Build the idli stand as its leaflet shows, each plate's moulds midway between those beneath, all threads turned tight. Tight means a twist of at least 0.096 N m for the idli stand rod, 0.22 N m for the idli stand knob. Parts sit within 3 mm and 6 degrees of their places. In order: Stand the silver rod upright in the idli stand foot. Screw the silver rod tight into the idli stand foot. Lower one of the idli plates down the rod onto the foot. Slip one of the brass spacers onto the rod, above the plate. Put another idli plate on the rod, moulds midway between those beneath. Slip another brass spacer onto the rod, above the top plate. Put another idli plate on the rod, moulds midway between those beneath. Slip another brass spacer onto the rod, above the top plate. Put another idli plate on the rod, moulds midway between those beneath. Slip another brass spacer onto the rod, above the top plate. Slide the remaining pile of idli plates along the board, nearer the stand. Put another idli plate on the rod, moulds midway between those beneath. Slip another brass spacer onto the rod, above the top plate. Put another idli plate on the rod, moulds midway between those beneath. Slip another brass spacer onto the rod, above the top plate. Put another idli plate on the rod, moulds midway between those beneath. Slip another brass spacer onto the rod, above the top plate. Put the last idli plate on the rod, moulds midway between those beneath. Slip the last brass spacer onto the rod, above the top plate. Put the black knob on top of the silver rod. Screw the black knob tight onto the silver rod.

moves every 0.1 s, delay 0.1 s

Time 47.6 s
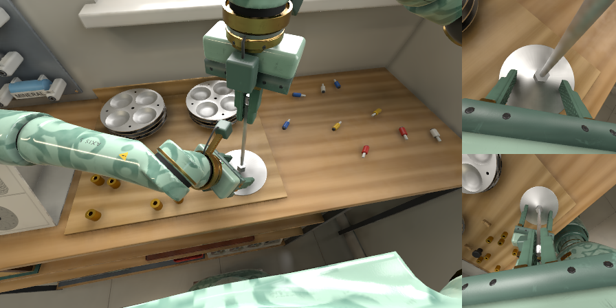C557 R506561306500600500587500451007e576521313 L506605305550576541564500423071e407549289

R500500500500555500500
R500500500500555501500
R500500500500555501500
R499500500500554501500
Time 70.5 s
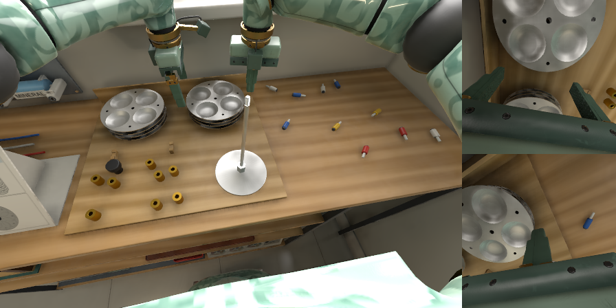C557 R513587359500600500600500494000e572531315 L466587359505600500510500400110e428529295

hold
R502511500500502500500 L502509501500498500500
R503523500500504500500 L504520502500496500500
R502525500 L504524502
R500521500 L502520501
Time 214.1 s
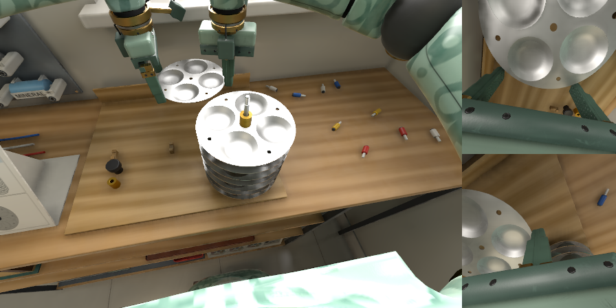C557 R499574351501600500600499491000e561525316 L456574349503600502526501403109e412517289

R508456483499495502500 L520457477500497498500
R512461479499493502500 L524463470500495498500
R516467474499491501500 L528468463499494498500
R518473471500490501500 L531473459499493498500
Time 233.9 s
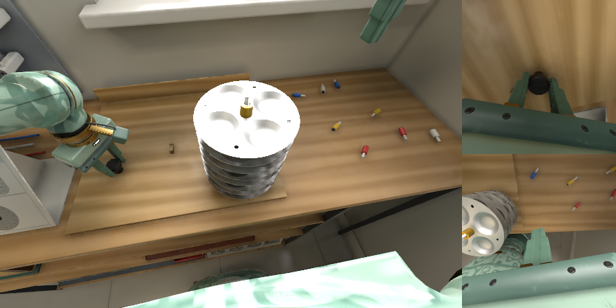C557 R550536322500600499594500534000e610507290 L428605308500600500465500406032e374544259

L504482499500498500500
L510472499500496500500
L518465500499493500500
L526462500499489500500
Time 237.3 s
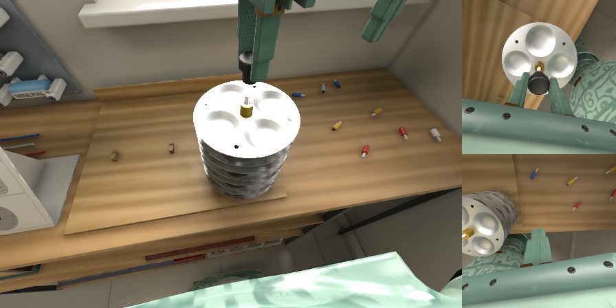C557 R550536322500600499594500534000e610506290 L507539307500600500533500406032e439493284

L499511499
L500508499
L500507499
L500506499
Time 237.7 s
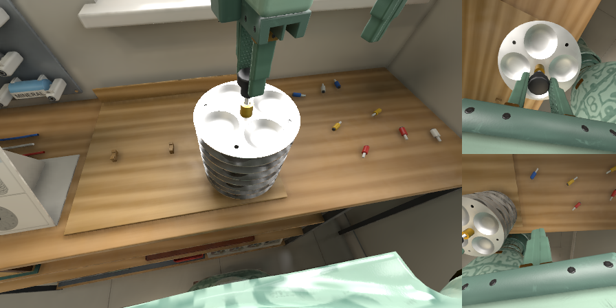C557 R550536322500600499594500534000e610506290 L507544306500600500533500406032e438496285

hold
hold
hold
L500502500
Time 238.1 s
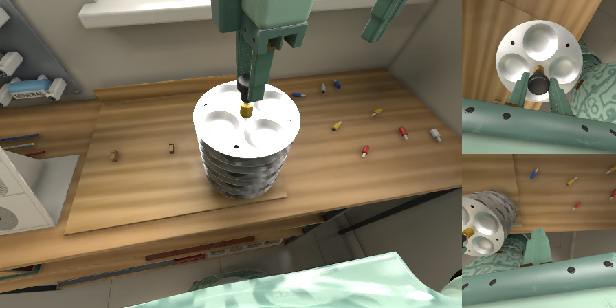C557 R550536322500600499594500534000e610506290 L507546306500600500533500406032e437497286

L500504500500503500500
L500503499500523500500
L500501499500544500500
L500500499500553501500
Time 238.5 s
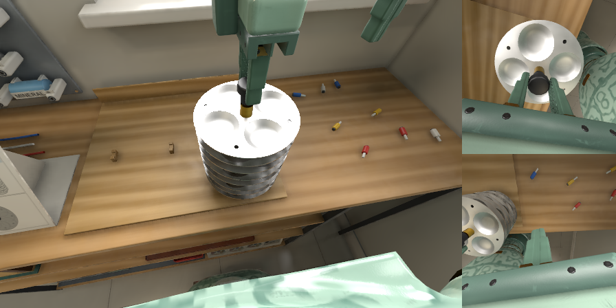C557 R550536322500600499594500534000e610506290 L507547306500600500509500400032e437499287

L500500499500554501500
L500500499500554500500e505527511
L500500499500554500500
L500500500500555500500e503515505
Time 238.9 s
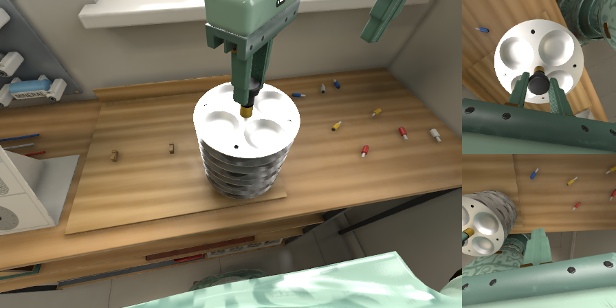C557 R550536322500600499594500534000e610507290 L506548306500600500432500426032e438511292

L500500500500554501500e502506502
L500500500500554501500e500500500
L500500500500554501500e499497499
L500500500500554501500e501500500
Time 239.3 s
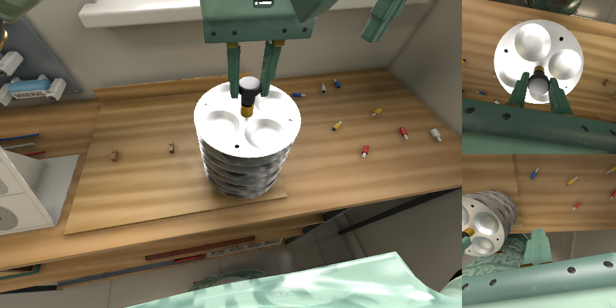C557 R550536322500600499594500534000e610506290 L506547306501600500400501501032e439514294

L500500500500554501500e501500500
L500500501500554501500e501500500
L500500501500554501500e502499500
L500500500501554501500e501499500
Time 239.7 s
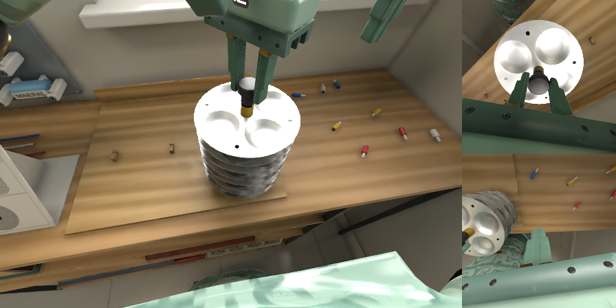C557 R550536322500600499594500534000e610506290 L506547306501600499434501575032e438515294

L500500500501553501500e499497499
L501500501501554501500e502504501
L501500501501551501500e504507502
L501500500501532500500
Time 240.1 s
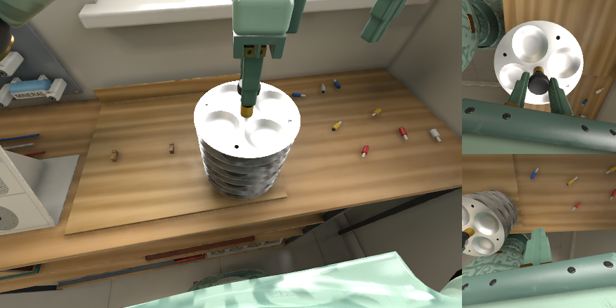C557 R550536322500600499594500534000e610506290 L506547307500600500511500599032e439516294

L501500500501510500500
hold
hold
hold
L502499499500499500512
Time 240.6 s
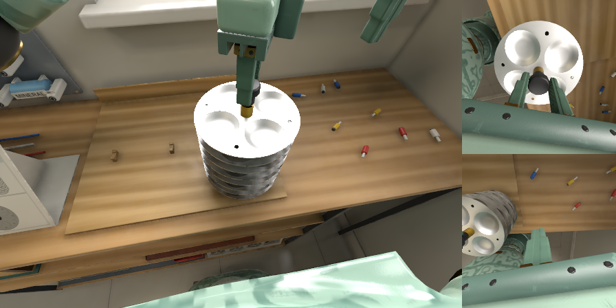C557 R550536322500600499594500534000e610506290 L506547307500600500529500596032e439517294

L502499499500496500500
L501499499501476499500
L500499499501455499500
L499499499501447500500
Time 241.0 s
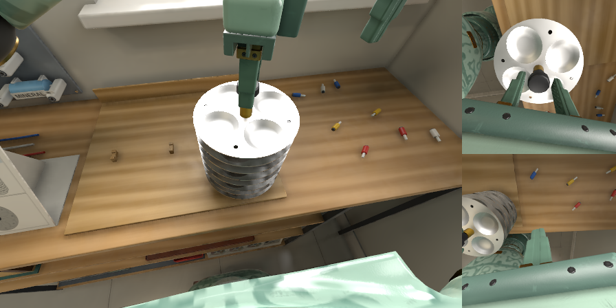C557 R550536322500600499594500534000e610506290 L506547306500600500513500599044e439515294

L499499500500446500500
L500499500500446499500
L500499499501445499500
L500499499501446500500e501473486
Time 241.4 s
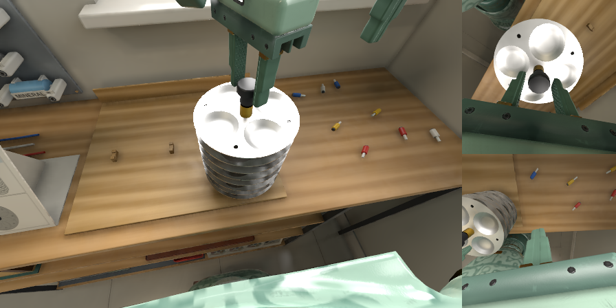C557 R550536322500600499594500534000e610506290 L506547307500600500436500577044e437504290

L500499499500446500500
L500499500500445499500
L499499500501446499500e504476484
L499499500501446500500e504482487
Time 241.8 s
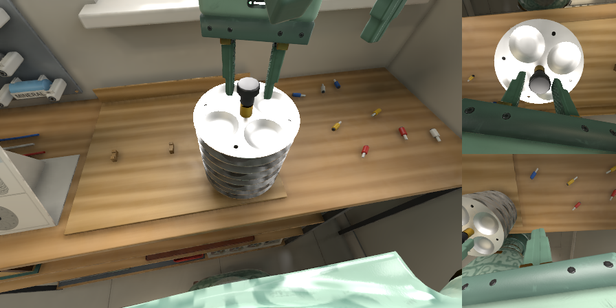C557 R550536322500600499594500534000e610506290 L506547306500600500400500504044e438493284

L500499499500445500500e502494495
L500500499500447499500e500501501
L500500500500447500500e500500500
L500499499500445500500e500499499
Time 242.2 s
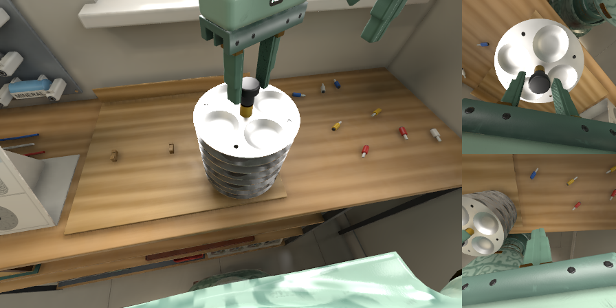C557 R550536322500600499594500534000e610506290 L506547306500600500430500429044e439489280

L500499499501445500500e500499499
L500500499501446500500e499501501
L500500499500446499500e499501501
L500499499500446499500e500500500
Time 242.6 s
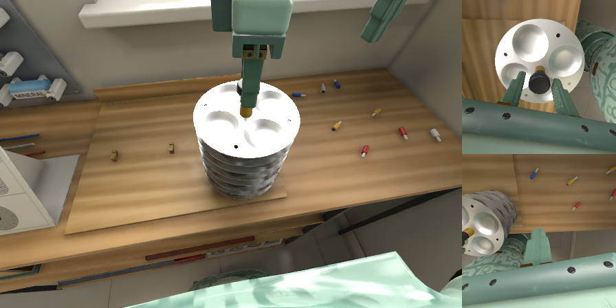C557 R550536322500600499594500534000e610506290 L506547307500600501507501400044e439489280

L500499500500446500500e501500500
L500499500500446500500e501499499
L500500499500446500500e499501500
L500500499500446499500e499501501
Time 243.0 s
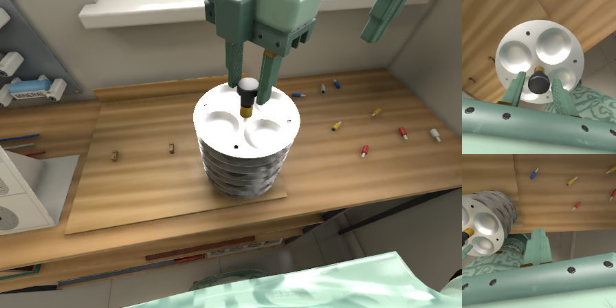C557 R550536322500600499594500534000e610506290 L506547307500600500579500438044e439488280

L500500499501446499500e498500500
L500499499501446500500e500499499
L500499500500446500500e501498498
L500499500500445499500
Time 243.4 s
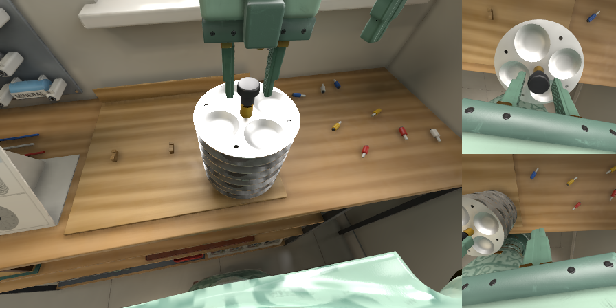C557 R550536322500600499594500534000e610506290 L506547306500600501599500516044e439488280

L500500499500450500500e505487489
L500499498500469500500
L500499499500489500500
L499500500
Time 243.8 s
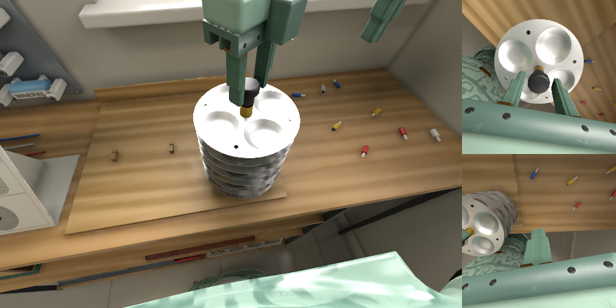C557 R550536322500600499594500534000e610506290 L506547306500600500566500575044e441484277

L500500500500501500477
hold
hold
hold
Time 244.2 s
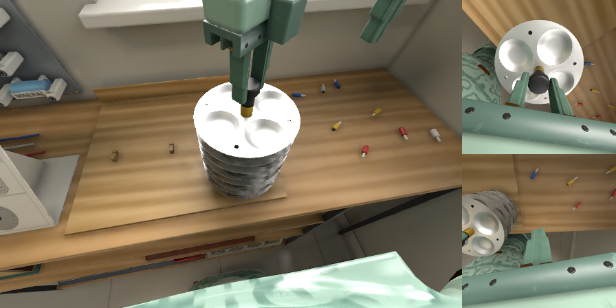C557 R550536322500600499594500534000e610506290 L506547307500600500565500576032e441484277

L500499500500504500500
L500500499500523500500
L500500499500544500500
L500500500500554500500
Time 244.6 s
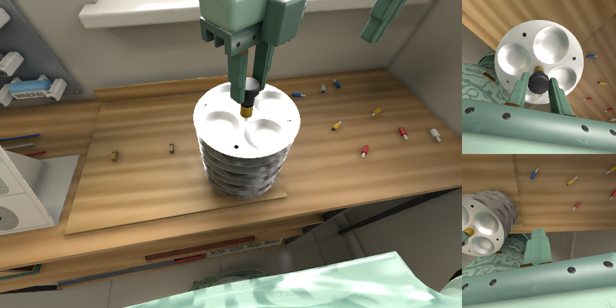C557 R550536322500600499594500534000e610506290 L506547306500600500581500558032e440486278

L500500500499555500500
L501500499499554500500
L501500499500554500500
L500500499500555500500
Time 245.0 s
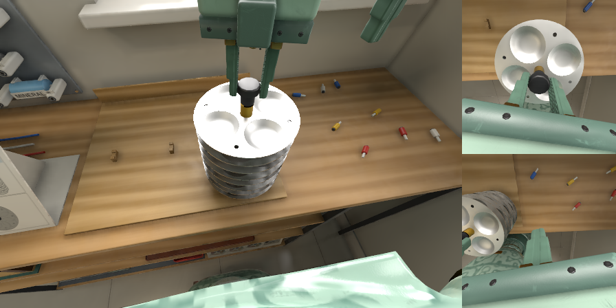C557 R550536322500600499594500534000e610506290 L506547306500600500598500478032e437496285

L500500499500554501500e501526513
L501500499500554501500
L500500500500555501500
L500500499500554501500e504525509
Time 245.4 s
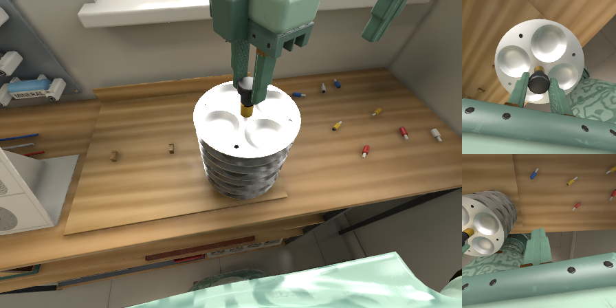C557 R550536322500600499594500534000e610506290 L506547306500600500549500413032e437507291

L501500499500555501500e506521507
L501500500500555500500e504509503
L500500500500554500500e499500500
L500500500500554500500e499500500
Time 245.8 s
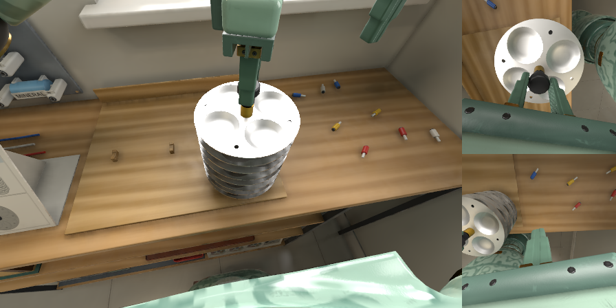C557 R550536322500600499594500534000e610507290 L506548307500600500468500405032e439515294

L500500500500555501500e502503501
L500500499500554501500e501500500
L500500499500554501500e499497499
L500500500500555501500e499497499
